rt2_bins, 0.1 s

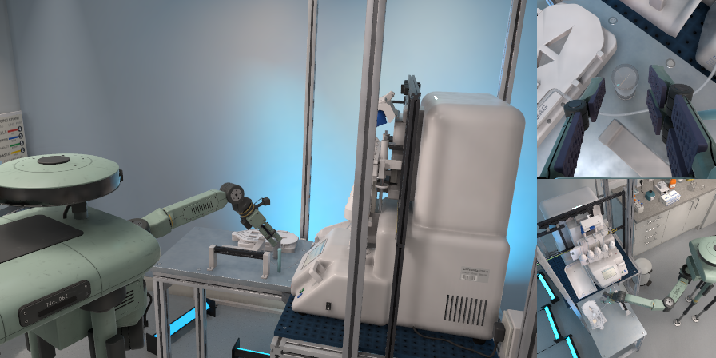R 955 81 93, 56 -32 -77, -49 -87 0, 44. Base. Camera -350 -847 785, 78 56 -28, 59 -81 2

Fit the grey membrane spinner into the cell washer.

0 130 127 124 128 128 128 162 128 128 128
